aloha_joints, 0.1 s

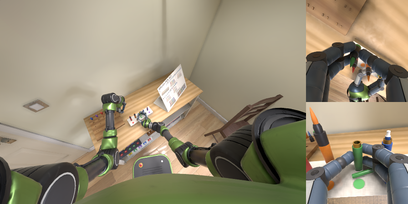R joints -19 3 52 113 -54 -38, 543 49 66, 88 46 -10, 46 -89 0, 8, tips 0 -11 144, 12 13 146, -12 14 146. L joints -2 8 101 17 -80 148, 551 185 170, -8 8 -99, 81 -57 -11, 4, tips 0 11 144, 12 -10 146, -12 -10 146. Torso joints 747. Base. Camera 103 -10 939, 53 -8 -84, -15 -99 0
[-0.030, 0.148, 1.757, 0.303, -1.394, 2.579, 0.03, 0.000, 0.011, 0.144, 0.012, -0.010, 0.146, -0.012, -0.010, 0.146, -0.336, 0.053, 0.902, 1.977, -0.948, -0.659, 0.06, 0.000, -0.011, 0.144, 0.012, 0.013, 0.146, -0.012, 0.014, 0.146, 0.747, 0.000, 0.000, 0.000]

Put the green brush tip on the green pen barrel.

[-0.182, 0.167, 1.727, 0.232, -1.345, 2.717, 0.00, 0.000, 0.001, 0.139, 0.012, -0.002, 0.143, -0.012, -0.001, 0.142, -0.335, 0.050, 0.904, 1.976, -0.950, -0.659, 0.00, 0.000, 0.011, 0.133, 0.012, -0.005, 0.137, -0.012, -0.007, 0.137, 0.747, 0.000, 0.000, 0.000]
